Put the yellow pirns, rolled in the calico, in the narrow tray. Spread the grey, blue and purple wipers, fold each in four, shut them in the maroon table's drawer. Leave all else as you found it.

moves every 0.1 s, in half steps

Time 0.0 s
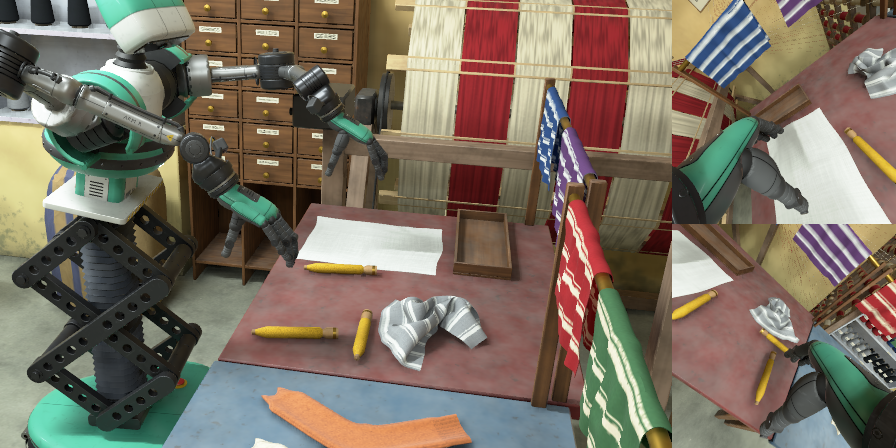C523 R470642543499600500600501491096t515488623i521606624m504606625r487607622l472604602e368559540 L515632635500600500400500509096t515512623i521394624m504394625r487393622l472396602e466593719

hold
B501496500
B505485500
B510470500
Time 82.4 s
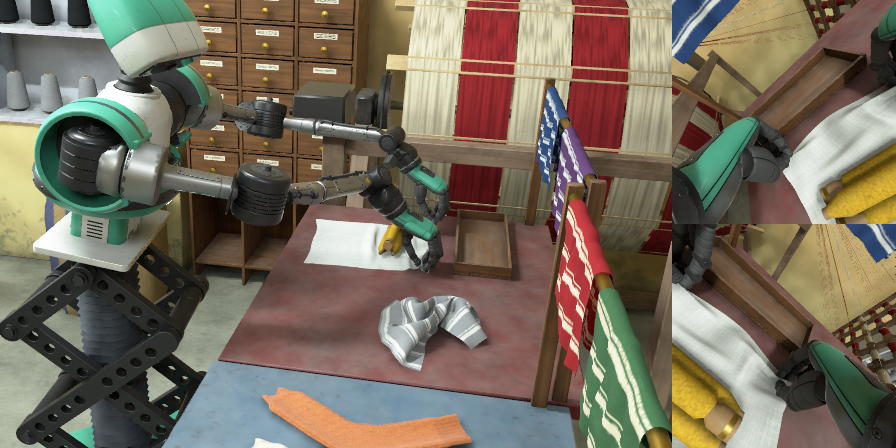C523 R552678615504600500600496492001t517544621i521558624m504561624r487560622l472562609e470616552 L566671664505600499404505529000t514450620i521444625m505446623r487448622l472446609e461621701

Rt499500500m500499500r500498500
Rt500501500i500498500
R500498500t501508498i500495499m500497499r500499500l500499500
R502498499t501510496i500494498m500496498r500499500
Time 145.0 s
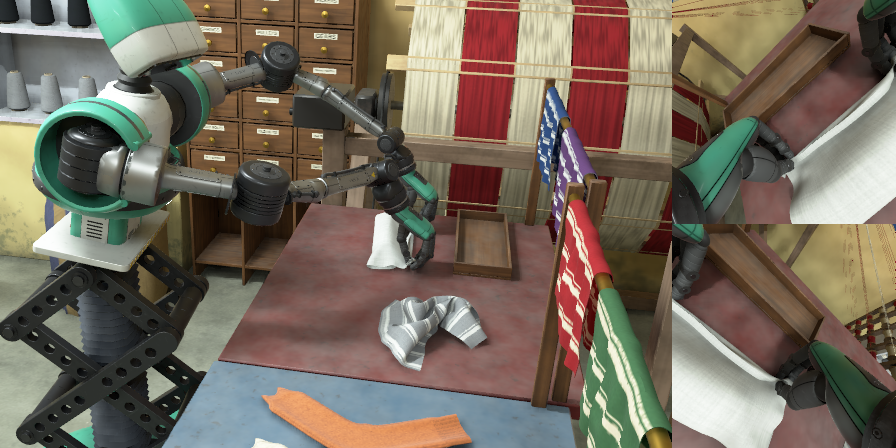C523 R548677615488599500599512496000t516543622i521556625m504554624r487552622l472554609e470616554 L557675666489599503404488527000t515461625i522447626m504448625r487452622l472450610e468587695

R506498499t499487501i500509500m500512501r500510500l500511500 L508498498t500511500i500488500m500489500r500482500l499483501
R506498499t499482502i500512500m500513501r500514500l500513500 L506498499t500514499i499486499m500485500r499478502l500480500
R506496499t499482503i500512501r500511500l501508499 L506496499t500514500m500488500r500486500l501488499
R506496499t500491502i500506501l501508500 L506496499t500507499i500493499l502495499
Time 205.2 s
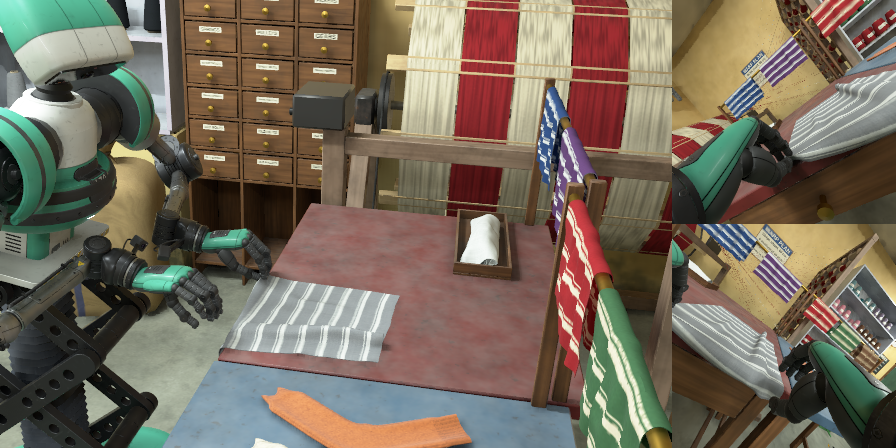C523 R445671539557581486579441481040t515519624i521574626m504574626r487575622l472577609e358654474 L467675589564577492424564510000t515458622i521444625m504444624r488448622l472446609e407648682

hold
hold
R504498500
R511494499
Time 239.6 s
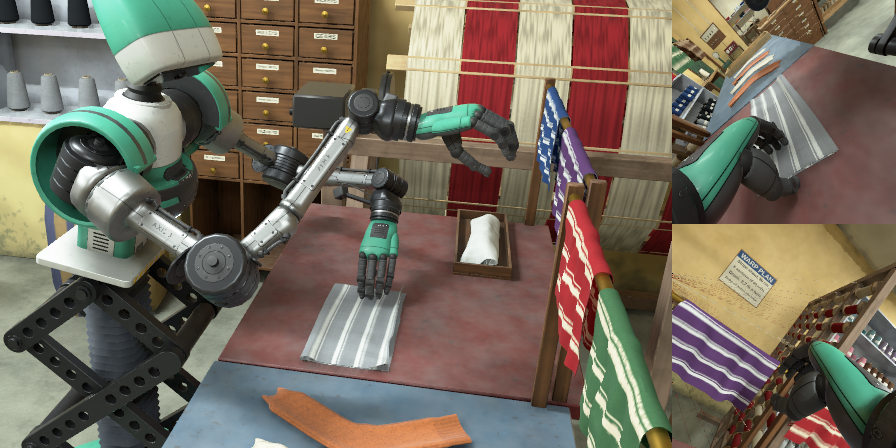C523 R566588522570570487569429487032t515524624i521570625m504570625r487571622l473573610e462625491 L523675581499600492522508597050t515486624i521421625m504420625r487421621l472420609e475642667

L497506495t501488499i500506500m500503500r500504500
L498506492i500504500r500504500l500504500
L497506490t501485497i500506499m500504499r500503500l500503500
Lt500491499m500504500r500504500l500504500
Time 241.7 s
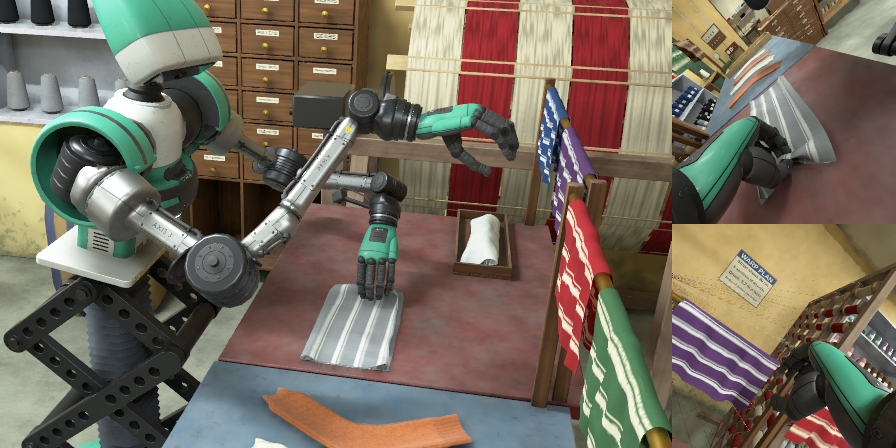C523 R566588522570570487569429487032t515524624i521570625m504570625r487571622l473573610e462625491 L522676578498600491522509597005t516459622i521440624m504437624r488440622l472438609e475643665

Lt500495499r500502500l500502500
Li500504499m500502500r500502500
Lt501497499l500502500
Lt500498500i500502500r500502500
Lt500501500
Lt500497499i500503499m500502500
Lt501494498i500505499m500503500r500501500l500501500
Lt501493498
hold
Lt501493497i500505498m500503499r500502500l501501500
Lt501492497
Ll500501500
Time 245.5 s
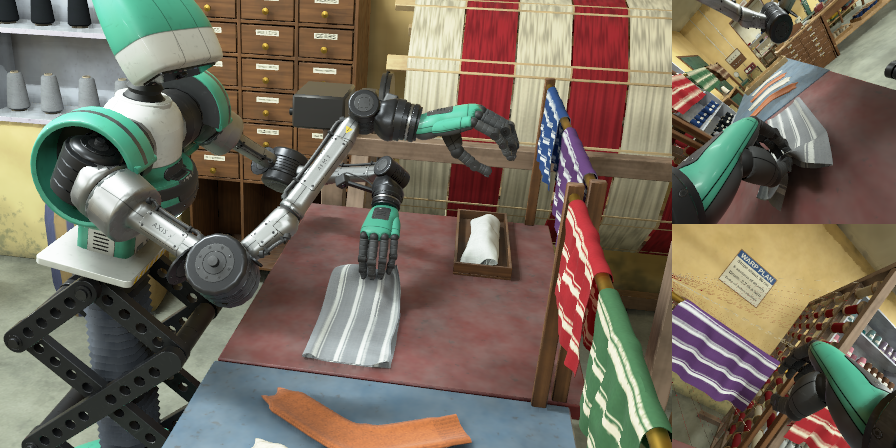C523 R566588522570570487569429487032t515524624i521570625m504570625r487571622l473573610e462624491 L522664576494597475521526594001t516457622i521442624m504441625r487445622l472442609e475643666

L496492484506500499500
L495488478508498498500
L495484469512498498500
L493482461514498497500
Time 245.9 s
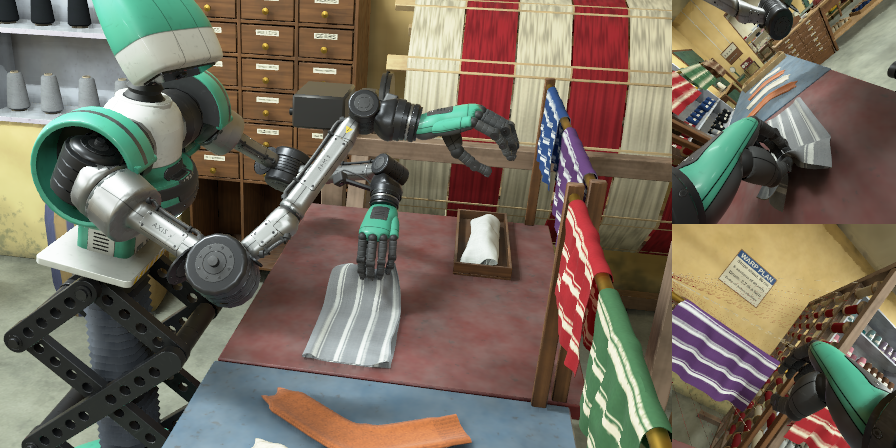C523 R566588522570570487569429487032t515524624i521570625m504570625r487571622l473573610e462625491 L521662572496598480520520596001t516457622i521442624m504441625r487445622l472442609e477642663

L493480456518498495500
L491480453522498495500
L490480451525498496500
L491482448528500494500
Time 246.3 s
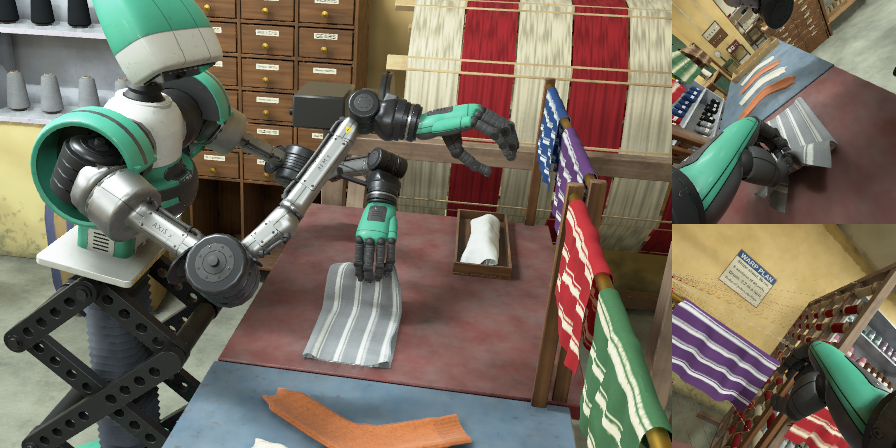C523 R566588522570570487569429487032t515524624i521570625m504570625r487571622l473573610e462624491 L520659563498600495520505598001t516457622i521442624m504441625r487445622l472442609e484638654

L490486447530500493500
L489488445532498492500
L489492445533498494500
L489494445533498494500
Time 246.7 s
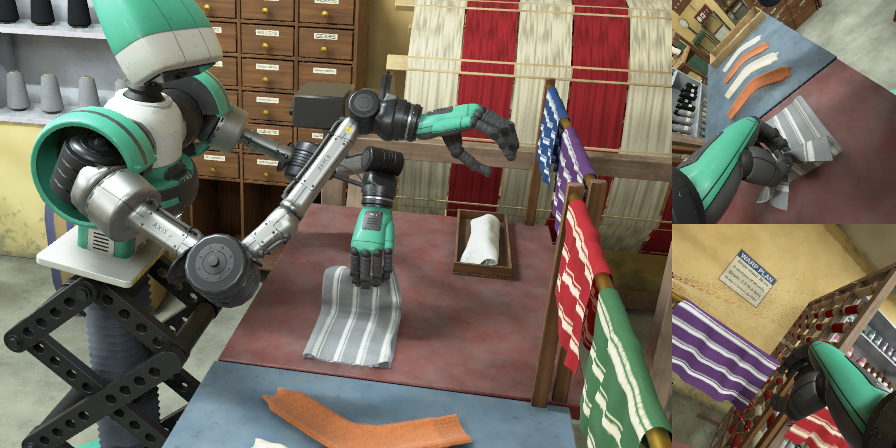C523 R566588522570570487569429487032t515524624i521570625m504570625r487571622l473573610e462624491 L518657553503598518519482597001t516457622i521442624m504441625r487445622l472442609e490631639

L490502444532500492500
L490508444532500492500
L490516447530500493500
L487520450526500493500e494466421
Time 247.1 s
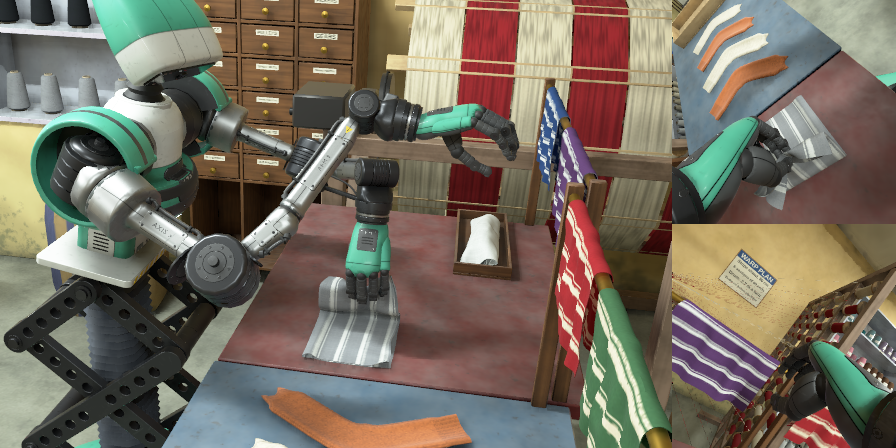C523 R566588522570570487569429487032t515524624i521570625m504570625r487571622l473573610e462624491 L516658542507592539517460590001t516457622i521442624m504441625r487445622l472442609e491623621

L489520458522500495500e493464436
L494516467516500496500e493464449
L496510480512500496500e495472464
L498506488e498484479
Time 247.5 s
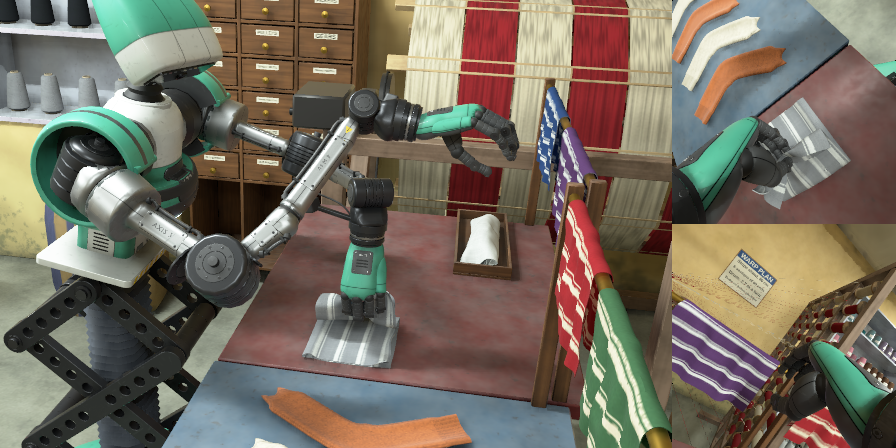C523 R566588522570570487569429487032t515524624i521570625m504570625r487571622l473573610e462624491 L514661536509585551516448584001t516457622i521442624m504441625r487445622l472442609e490616609

L499502494502500499500e500492491
hold
hold
hold
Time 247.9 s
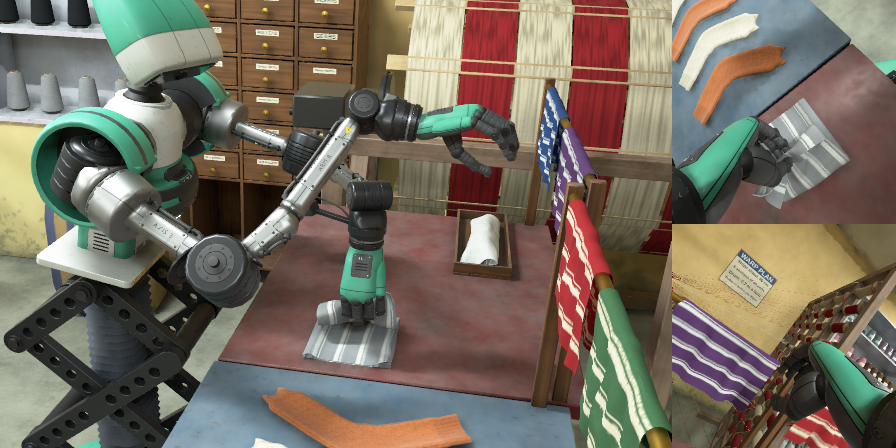C523 R566588522570570487569429487032t515524624i521570625m504570625r487571622l473573610e462625491 L514662535509585552515447583001t516457622i521442624m504441625r487445622l472442609e490615608

hold
hold
hold
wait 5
L499502498498500501500
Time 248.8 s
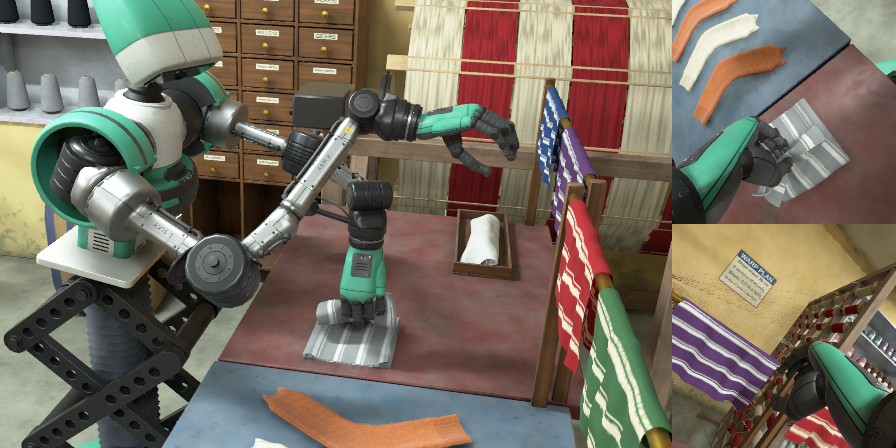C523 R566588522570570487569429487032t515524624i521570625m504570625r487571622l473573610e462625491 L514662535509585552515447583001t516457622i521442624m504441625r487445622l472442609e490615608

L497504495496500500500e502494504
L497508490491500500500e505496509
L498510488486500503500e505498513
L496516484480500504500e508508519
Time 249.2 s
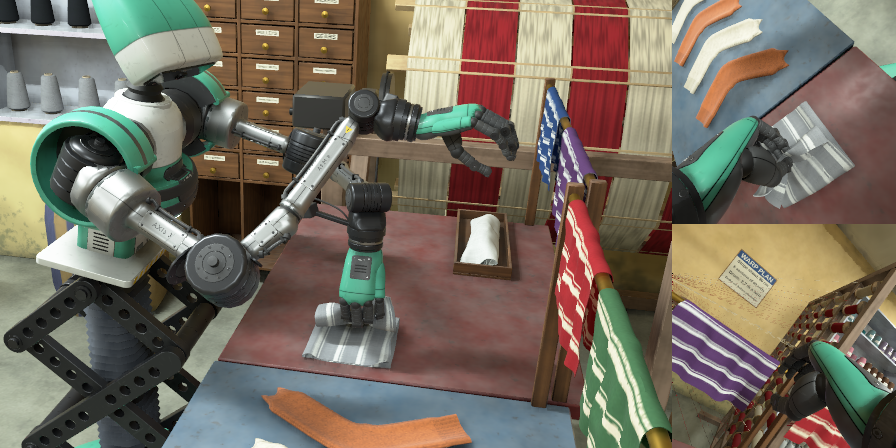C523 R566588522570570487569429487032t515524624i521570625m504570625r487571622l473573610e462625491 L514664533509588547516452586001t516457622i521442624m504441625r487445622l472442609e490615610

L497518481477500503500e509506525
L495524482473500505500e507516530
L498522483469500505500
L498522488465500507500
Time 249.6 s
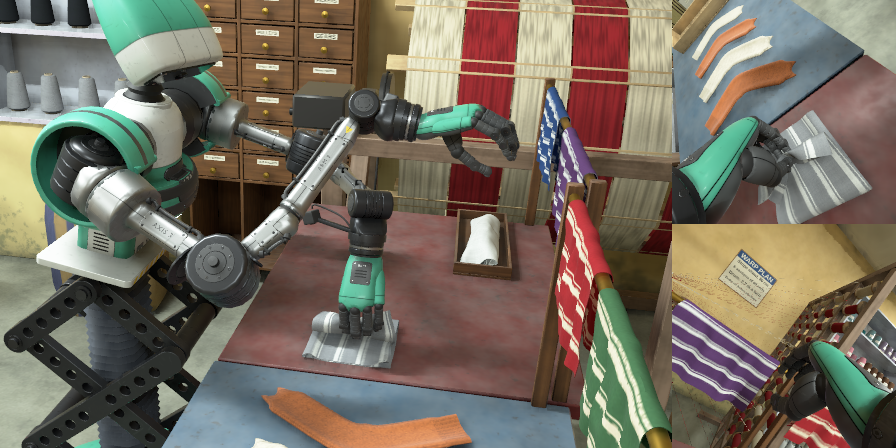C523 R566588522570570487569429487032t515524624i521570625m504570625r487571622l473573610e462624491 L513668528506595530517469593001t516457622i521442624m504441625r487445622l472443609e492618616

L496520493467500506500
L498516496472500506500
L498512496475500504500
L499510498481500503500
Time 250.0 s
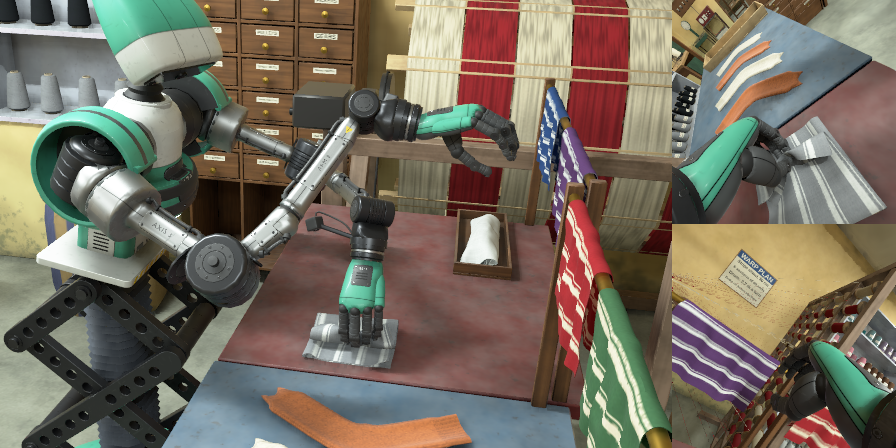C523 R566588522570570487569429487032t515524624i521570625m504570625r487571622l473573610e462624491 L513672527502599510518490598001t516457622i521442624m504441625r487445622l472443609e491625624

L499506498489500501500
hold
L500500500498500501500
hold
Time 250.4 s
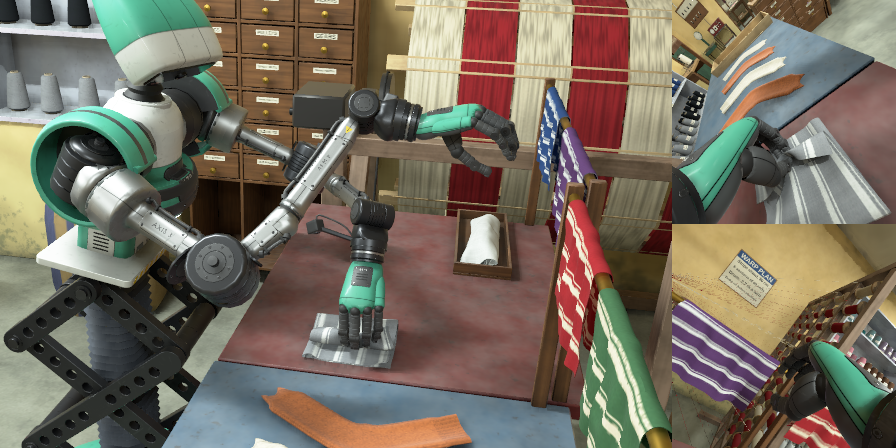C523 R566588522570570487569429487032t515524624i521570625m504570625r487571622l473573610e462624491 L513672526501600505518495598001t516457622i521442624m504440625r487445622l472443609e491627625

hold
hold
L496500493t500496499i499505499
L495500487t500502501i500501500m500500499r500496500l500497500
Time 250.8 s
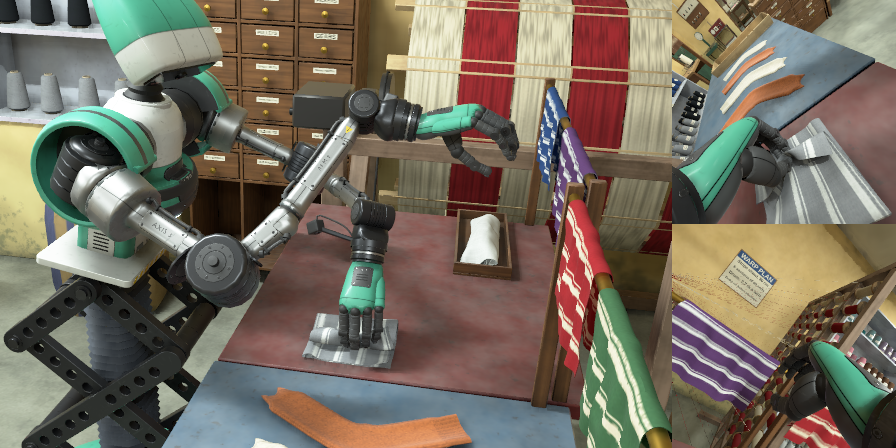C523 R566588522570570487569429487032t515524624i521570625m504570625r487571622l473573610e462624491 L512672525501600505518495598001t516457622i521442625m504441625r487445622l472442609e491627625

L497498486492500502500t499510502i500497500m500498500r500493500l500493500
L499498494481500503500t500511503i500496501m500497501r500493500
L499496498473500505500t500514502i500492501m500494501r500492500l500492500
L498496496471500504500t500507501i500496501m500497501r500497500l500497500
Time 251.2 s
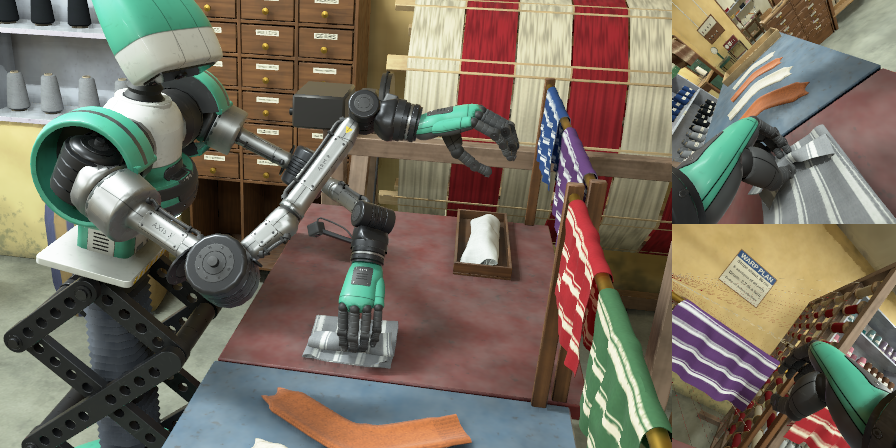C523 R566588522570570487569429487032t515524624i521570625m504570625r487571622l473573610e462624491 L512672523498600492519508598019t515470625i521436626m504436625r487436622l472434609e490631627

L498496492471498504500t500507500i500494500m500494500r500494500l501494500
L498496488472498506500t500501500i500499500m500499500r500499500l501499500
L497494486473500505500t500506500i500495500m500494500r500494500l500494500
L495496482475500504500t500502500i500499500m500499500r500498500l500498500
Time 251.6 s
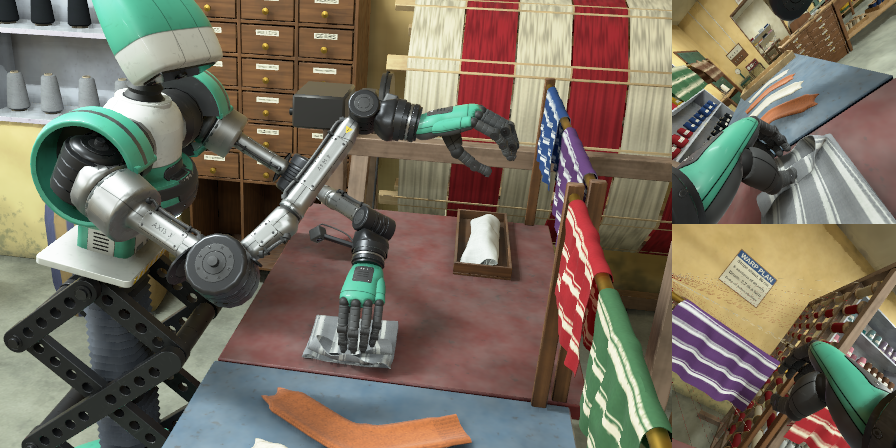C523 R566588522570570487569429487032t515524624i521570625m504570625r487571622l473573610e462624491 L511671520495596473517528594028t515475624i521432626m504432625r487431622l472430609e487637631

L495496478477500503500t500506500i500494500m500494500r500493500l500493500
L496496475480500504500
L493496474484500504500t500504500m500496500e492512489
L494500476488500502500e495508487
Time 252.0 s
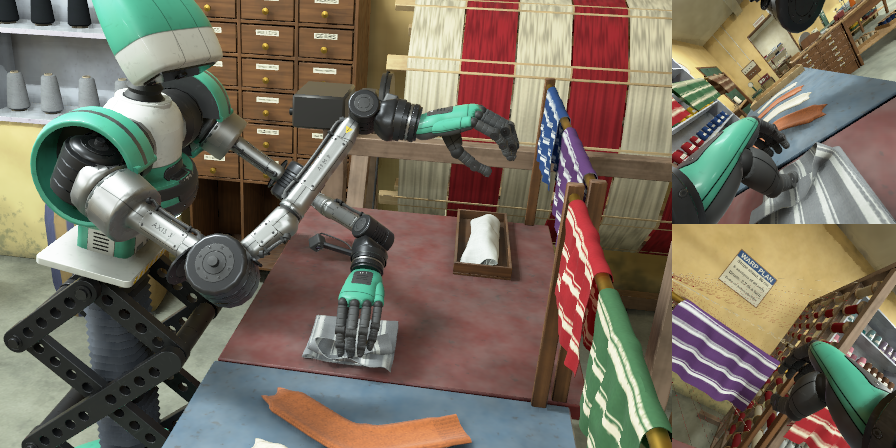C523 R566588522570570487569429487032t515524624i521570625m504570625r487571622l473573610e462624491 L510670515492592461516540590037t515479624i521427626m504427625r487426622l473424609e484641630

L496500475
L495500473
L496498475
L495498478
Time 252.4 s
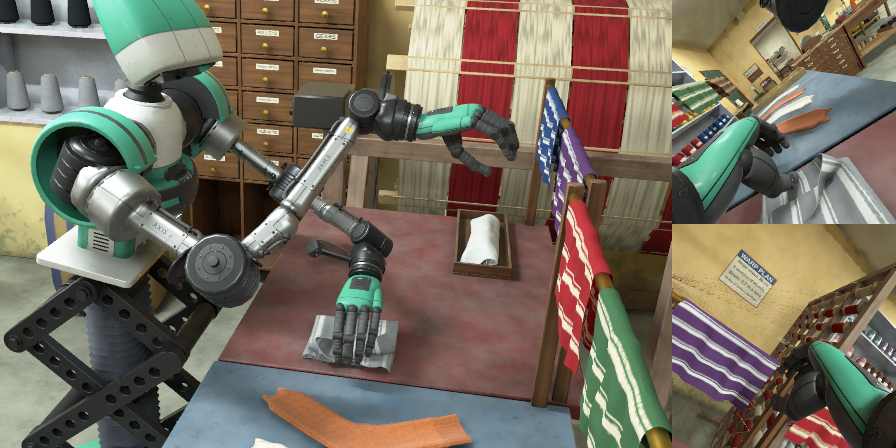C523 R566588522570570487569429487032t515524624i521570625m504570625r487571622l473573610e462625491 L510670509492591459517542589038t515480624i521427626m504427625r487426622l473424609e483641626

L497494481
L496492484
L498494492
hold
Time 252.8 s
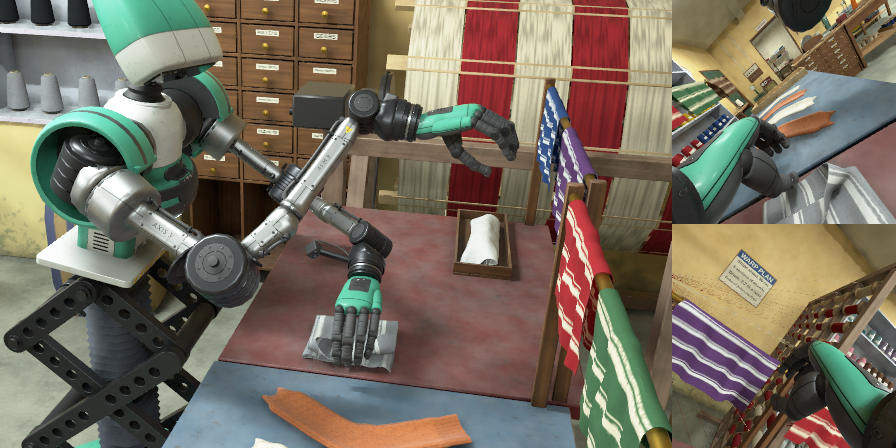C523 R566588522570570487569429487032t515524624i521570625m504570625r487571622l473573610e462625491 L509669507493591459517542589038t515480624i521427626m504427625r487426622l473424609e483640623

hold
L501496502498500501500
L502492504
L504484507496500500500
L507476510494500501500
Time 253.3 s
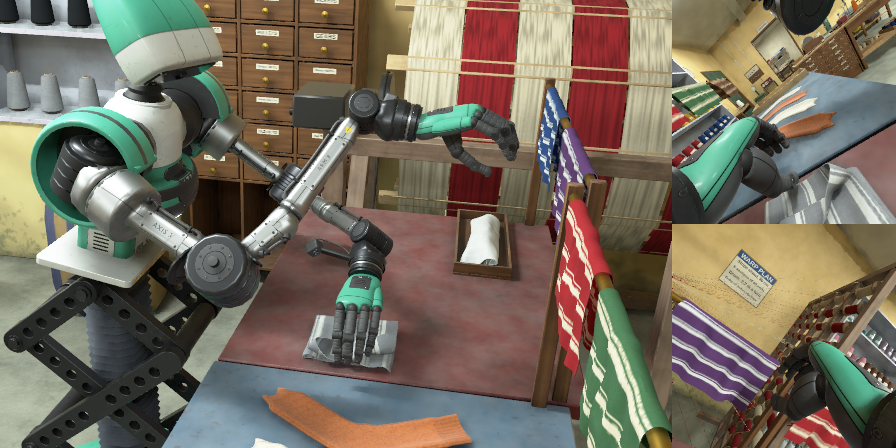C523 R566588522570570487569429487032t515524624i521570625m504570625r487571622l473573610e462625491 L509667507492590457517543589038t515480624i521427626m504427625r487426622l473424609e484640624

L510468515490500503500
L514466522490500503500
L520474537492500502500
L526486552496500500500
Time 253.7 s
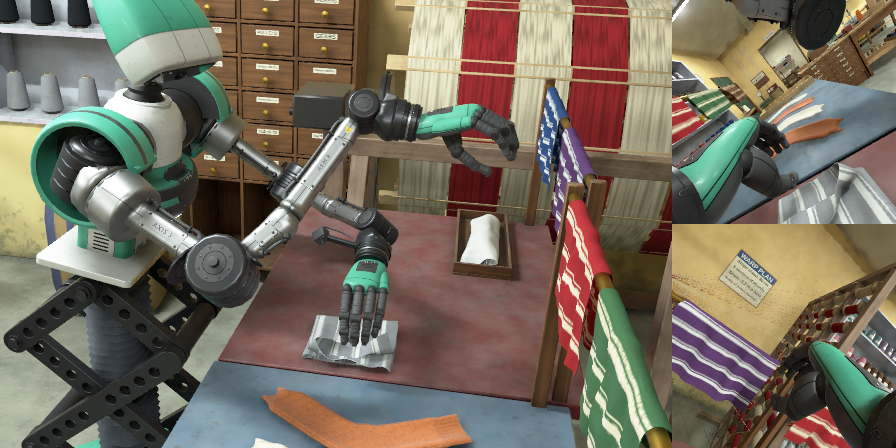C523 R566588522570570487569429487032t515524624i521570625m504570625r487571622l473573610e462625491 L512661512491587452516549586038t515480624i521427626m504427625r487426622l473424609e484641628

L529496562
L528502565e500502547
L528506565e499500546
L526504561e498500539
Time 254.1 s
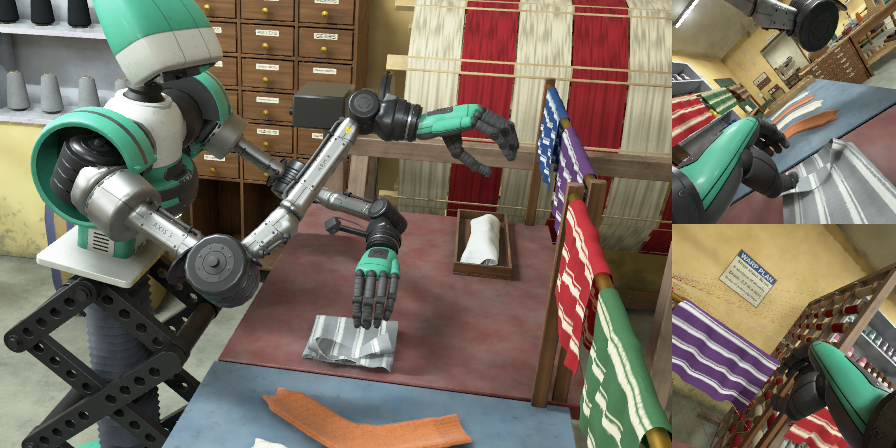C523 R566588522570570487569429487032t515524624i521570625m504570625r487571622l473573610e462625491 L518661525491587451516550585038t515480624i521427626m504427625r487426622l473424609e484642638

L524504553e496500531
L518504542e497500524
L513502529e498500517
L507500517e498500510
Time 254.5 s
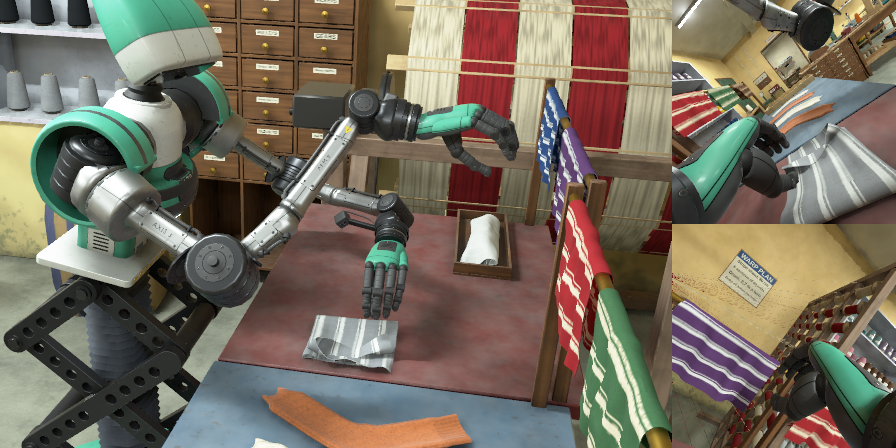C523 R566588522570570487569429487032t515524624i521570625m504570625r487571622l473573610e462624491 L522662534491587451516550585038t515480624i521427626m504427625r487426622l473424609e483642643

L502500508e500500504
Le501500502
hold
hold
hold
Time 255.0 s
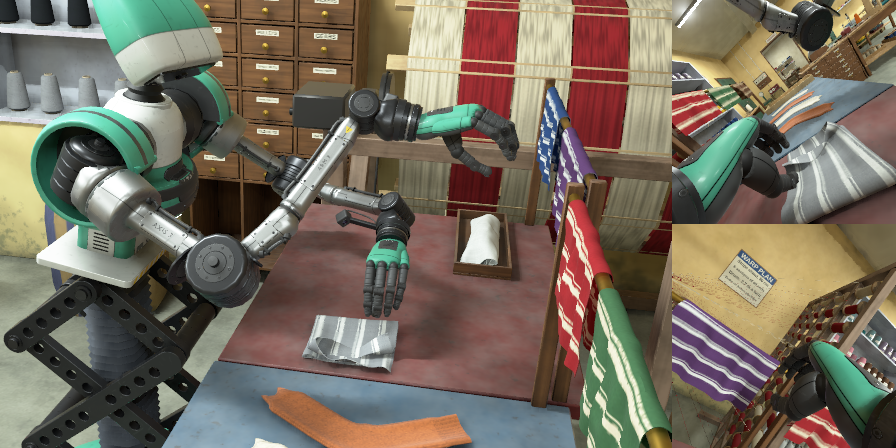C523 R566588522570570487569429487032t515524624i521570625m504570625r487571622l473573610e462625491 L523662535491587451516550585038t515480624i521427626m504427625r487426622l473424609e483642644

L501500497498500501500
L501504497
L501508493
L503512489498500501500
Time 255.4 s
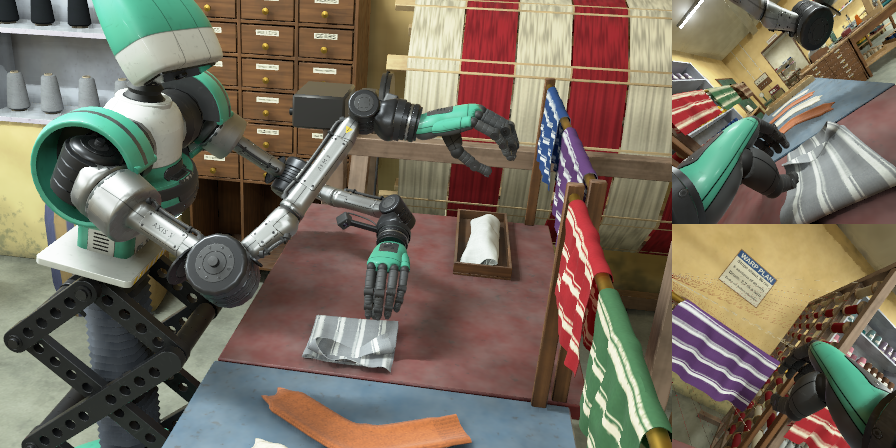C523 R566588522570570487569429487032t515524624i521570625m504570625r487571622l473573610e462625491 L523663534491586451516550585038t515480624i521427626m504427625r487426622l473424609e483642643

L505518484496500500500
L504522482496500500500
L505522479496500500500
L505522479496500500500
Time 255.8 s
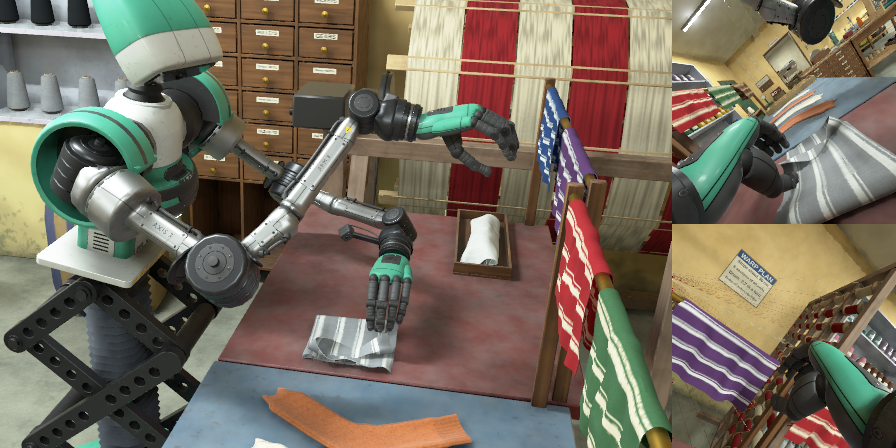C523 R566588522570570487569429487032t515524624i521570625m504570625r487571622l473573610e462625491 L524668530490585448516553583038t515480624i521427626m504427625r487426622l473424609e482644639

L502518478
L499514478
L498506479498500501500
L497502481
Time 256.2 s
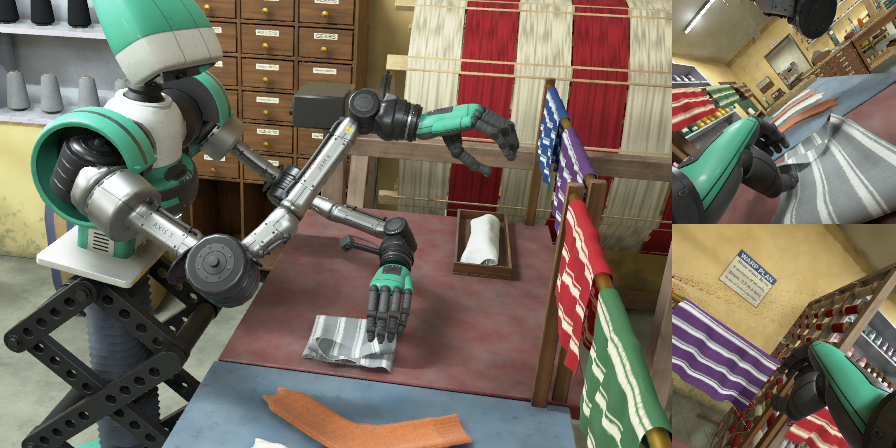C523 R566588522570570487569429487032t515524624i521570625m504570625r487571622l473573610e462625491 L524670525489584447515554582038t515480624i521427626m504427625r487426622l473424609e481645634

L498500483
L497500481
L494500480
L495500482
